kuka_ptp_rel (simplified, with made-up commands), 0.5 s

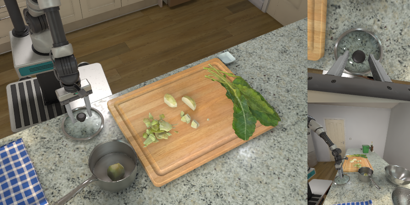R joints 73 22 -12 123 10 29 -12, 72 -419 966, 2 -9 -100, -99 -17 0, 62. Torso joints 254. Camera 51 -1300 2069, 23 59 -77, 94 -35 1

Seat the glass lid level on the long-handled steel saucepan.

PTP_REL {A1 0.00, A2 0.11, A3 0.02, A4 -0.04, A5 0.03, A6 -0.03, A7 0.01}
GRIP(36.0)
